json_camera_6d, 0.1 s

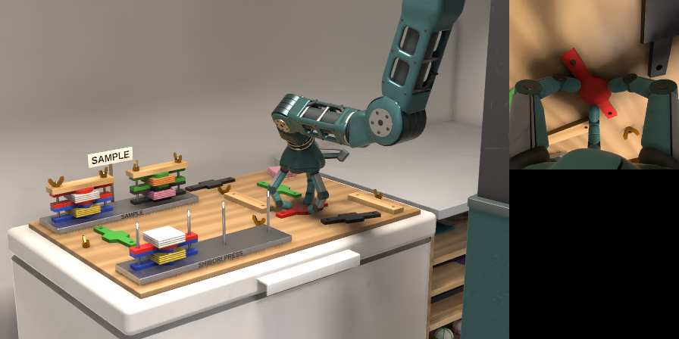R 105 88 1880, 1 96 28, -39 26 -88, 46, tips 0 -31 140, 28 16 137, -26 15 137. Base. Camera 618, -1 -96 -27
{"arm": {"position": [0.105, 0.088, 1.880], "rotation": [0.922, 0.100, -0.374, -0.387, 0.260, -0.885], "gripper": 0.046, "thumb": [0.000, -0.031, 0.140], "index": [0.028, 0.016, 0.137], "middle": [-0.026, 0.015, 0.137]}, "base": [0.000, 0.000, 0.000]}

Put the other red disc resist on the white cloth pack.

{"arm": {"position": [0.105, 0.090, 1.879], "rotation": [0.922, 0.099, -0.375, -0.388, 0.258, -0.885], "gripper": 0.031, "thumb": [0.000, -0.033, 0.142], "index": [0.024, 0.014, 0.136], "middle": [-0.024, 0.013, 0.136]}, "base": [0.000, 0.000, 0.000]}
